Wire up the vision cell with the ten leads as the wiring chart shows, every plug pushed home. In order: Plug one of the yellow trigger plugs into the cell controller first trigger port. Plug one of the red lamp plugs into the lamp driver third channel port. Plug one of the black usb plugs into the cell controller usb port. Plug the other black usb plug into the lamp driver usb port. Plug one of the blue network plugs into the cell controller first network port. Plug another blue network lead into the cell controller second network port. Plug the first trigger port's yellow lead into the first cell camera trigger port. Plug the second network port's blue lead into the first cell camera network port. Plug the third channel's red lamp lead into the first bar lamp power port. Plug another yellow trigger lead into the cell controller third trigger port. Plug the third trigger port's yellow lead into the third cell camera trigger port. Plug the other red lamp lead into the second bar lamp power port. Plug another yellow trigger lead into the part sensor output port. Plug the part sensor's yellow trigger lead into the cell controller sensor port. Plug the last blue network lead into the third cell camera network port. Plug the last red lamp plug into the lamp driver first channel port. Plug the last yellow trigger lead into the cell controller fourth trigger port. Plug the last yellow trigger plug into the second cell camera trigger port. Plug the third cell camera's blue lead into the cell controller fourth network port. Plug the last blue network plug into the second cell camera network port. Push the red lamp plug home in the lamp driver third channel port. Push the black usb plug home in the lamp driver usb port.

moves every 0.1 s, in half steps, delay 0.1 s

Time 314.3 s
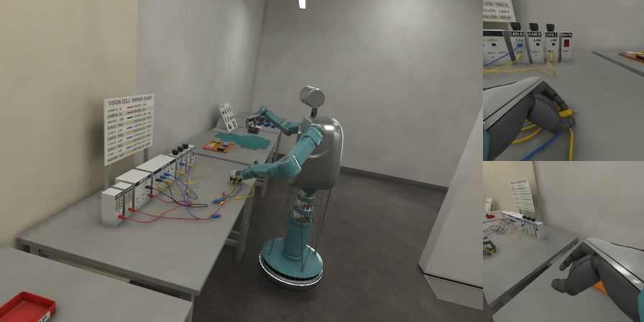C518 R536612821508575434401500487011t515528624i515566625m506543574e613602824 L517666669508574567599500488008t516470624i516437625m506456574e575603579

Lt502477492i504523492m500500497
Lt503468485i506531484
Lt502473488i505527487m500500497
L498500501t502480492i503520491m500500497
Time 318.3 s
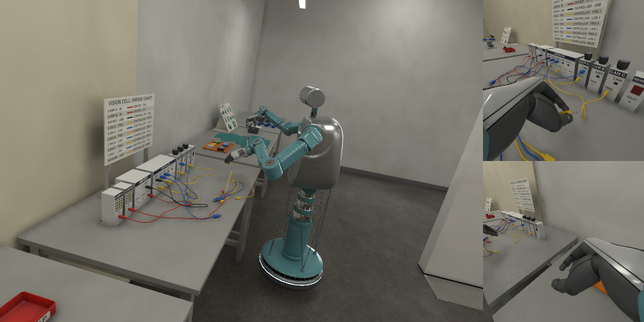C518 R536612821508575434401500487011t515528624i515566625m506543574e613602824 L499638671447574542561500579000t515463623i516443624m506455562e559617603

Lt503489497i502514495
Lt503488496
Lm500501501
hold
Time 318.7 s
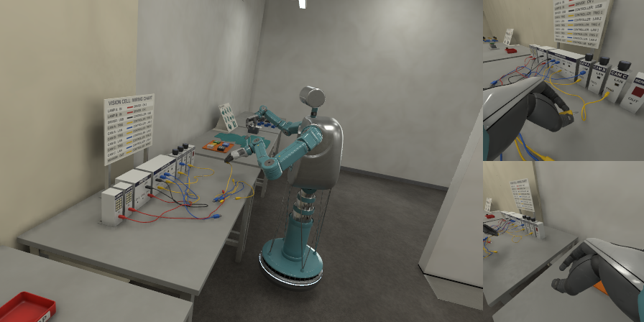C518 R536612821508575434401500487011t515528624i515566625m506543574e613602824 L498638672446574541561501579001t515464624i516443625m507454561e558617604

hold
B501500500
B506495500
B516484500
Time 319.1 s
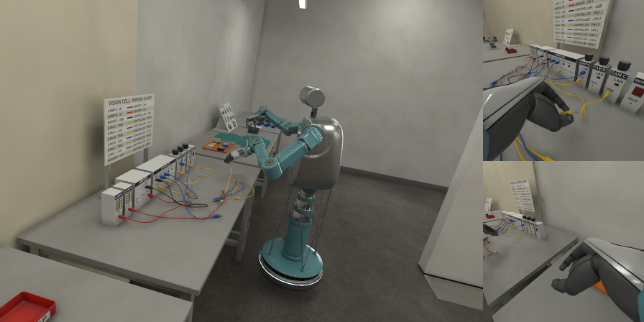C518 R536612821508575434401500487011t515528624i515566625m506543574e613602824 L498638672446574541561501579000t516464623i516443625m507455562e558617604

B527474500
L497502507499500498500 B535467500
B538463500
L500500500 B537464500
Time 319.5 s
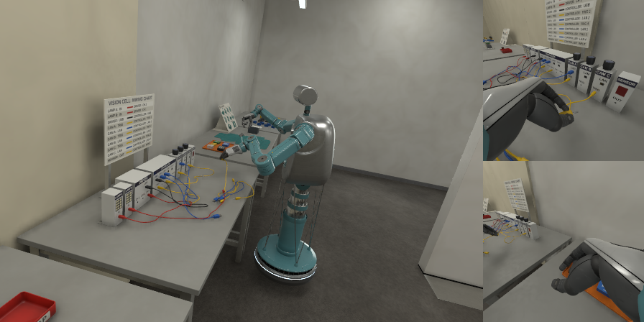C518 R526612836508575434401500487011t515528624i515566625m506543574e605602837 L488638686447574541561500579000t516464623i516443625m507455562e550617616

B533469500
B525477500
B513487500
hold
